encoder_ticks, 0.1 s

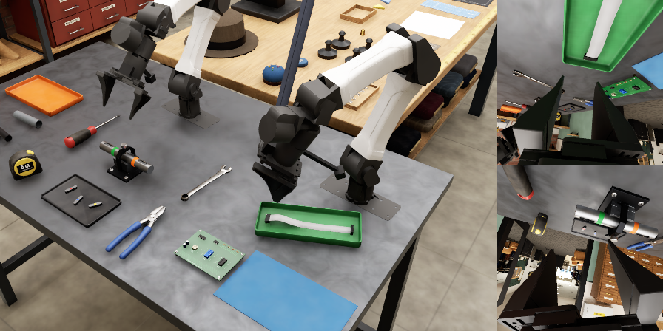R joints 8 -37 136 38 95 -24, 312 -298 994, 69 1 -72, -37 87 -34, 75. L joints 21 -25 133 49 73 -34, 256 195 946, 24 -41 -88, 86 51 -1, 45. Camera 965 705 1704, -60 -51 -62, -65 76 0
2137,1625,3594,2477,3126,1771,75,2287,1763,3564,2605,2873,1658,45

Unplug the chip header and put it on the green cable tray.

2137,1625,3594,2477,3126,1771,75,2278,1715,3514,2705,2870,1650,45
